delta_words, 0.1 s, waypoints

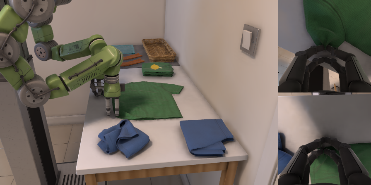R -123 540 877, -4 100 -1, -11 0 99, 0, tips 18 -3 146, 18 6 147, -18 4 146, -18 -10 146. L -208 542 1062, -4 100 -4, 61 -1 -79, 0, tips 19 9 143, 18 -7 143, -18 -5 142, -18 5 142. Base. Camera 1336, -1 45 89, 100 1 0

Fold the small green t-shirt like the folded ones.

R right 2 up 5 tipleft 2t500529480i500458468m500460470r500541472 L right 4 up 11 away 1 tipaway 0 close 1t500479487i500532479m500529481r500471481 B500500500
